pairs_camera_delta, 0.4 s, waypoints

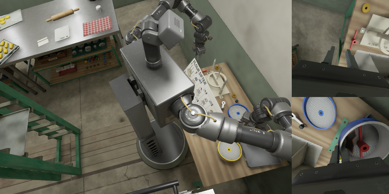R 589 171 981, 15 46 87, 80 46 -38, 8. L 391 -309 1271, 15 47 87, 22 84 -49, 36. Base. Camera 1154, -15 -47 -87

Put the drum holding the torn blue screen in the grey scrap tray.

R: position x=+37 y=+88 z=+29 rotation rx=+1.1 ry=+4.6 rz=+8.1 grip=-7 | L: position x=+0 y=+0 z=+0 | base forward=+0 left=+0 turn_left=+0.0
